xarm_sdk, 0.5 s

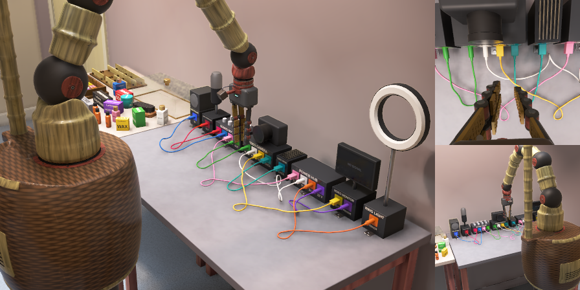R 630 9 939, 1 0 -100, -6 -100 0, 25. Base. Camera -467 -1245 1697, 56 71 -43, 78 -62 0
arm.set_servo_cartesian([630.5, 8.6, 938.7, 179.9, -0.7, -3.2])
arm.set_gripper_position(162)
base.move(0.0, 0.0, 0.0)

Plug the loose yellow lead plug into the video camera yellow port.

arm.set_servo_cartesian([556.8, -21.0, 986.5, 179.9, -0.2, -3.2])
base.move(0.0, 0.1, 0.0)
